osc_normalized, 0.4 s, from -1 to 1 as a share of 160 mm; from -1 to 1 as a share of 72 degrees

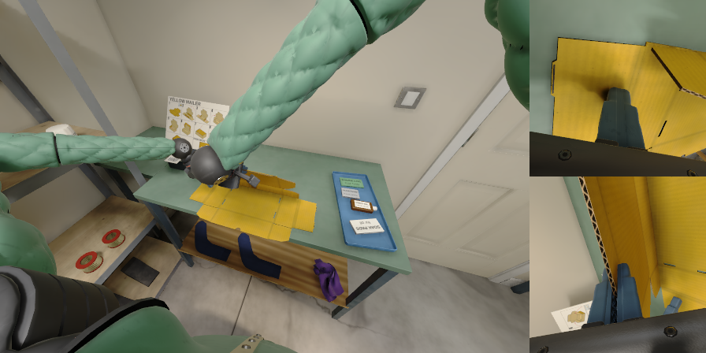R 558 235 1065, 76 -1 -66, -66 1 -76, 2. L 638 456 855, 0 -47 -88, -1 -88 47, 0. Base. Head 17 41. Camera 138 31 1445, 71 22 -66, 29 -96 0

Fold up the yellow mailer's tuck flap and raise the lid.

[-0.425, 0.001, -0.405, -0.004, -0.123, 0.001, 0.99, -0.002, 0.003, 0.000, 0.000, 0.000, 0.000, 1.00, 0.000, 0.000, 0.000, 0.000, 0.000]
